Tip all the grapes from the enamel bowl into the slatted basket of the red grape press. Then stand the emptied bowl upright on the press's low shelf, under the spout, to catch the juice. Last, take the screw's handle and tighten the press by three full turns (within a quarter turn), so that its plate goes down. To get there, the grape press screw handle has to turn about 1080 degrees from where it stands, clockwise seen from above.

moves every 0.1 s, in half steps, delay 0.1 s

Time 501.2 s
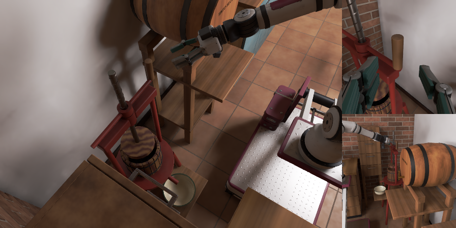C557 R499651409409540487486500599058e636597403

hold
hold
hold
hold
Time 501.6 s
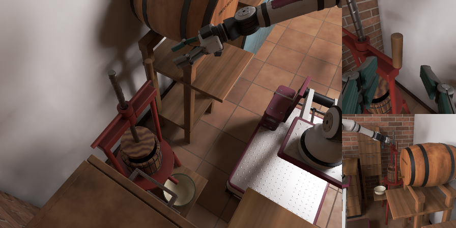C557 R498651409409540487486500599061e635597403

R502498500
hold
hold
hold
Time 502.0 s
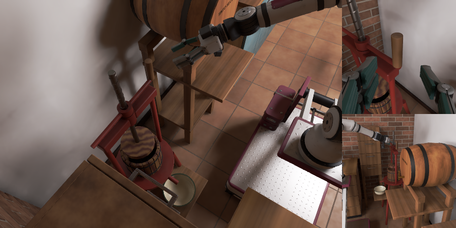C557 R498651409409540487486500599061e635597403

hold
hold
hold
hold
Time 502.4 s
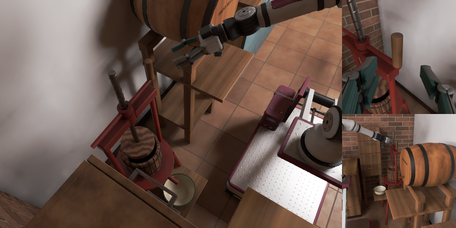C557 R498651409409540487486500599061e635597403

done
